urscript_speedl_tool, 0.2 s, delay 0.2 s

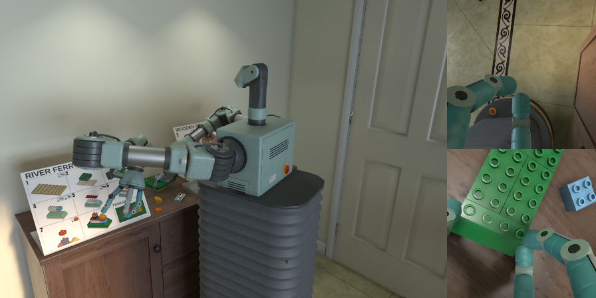R -298 698 1575, -43 85 30, 54 -3 84, 39, tips 0 -67 146, 6 6 146, -5 6 146. L -337 581 1037, -16 84 -52, -96 0 28, 56, tips 0 84 146, 12 -7 147, -9 -5 147. Base. Camera 728, 0 32 95, 100 -1 0

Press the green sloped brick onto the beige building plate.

speedl(in_tool([-0.012, -0.001, 0.021, 0.00, 0.00, 0.00]), a=5) # right
rq_move(180) # right
set_thumb([0.000, 0.000, 0.000]) # right
set_index([-0.004, 0.009, 0.000]) # right
set_middle([0.007, 0.010, -0.002]) # right
speedl(in_tool([0.000, 0.000, 0.000, 0.00, 0.00, 0.00]), a=5) # left
rq_move(154) # left
set_thumb([0.000, 0.000, 0.000]) # left
set_index([0.000, 0.000, 0.000]) # left
set_middle([0.000, 0.000, 0.000]) # left
set_base([0.000, 0.000, 0.00])
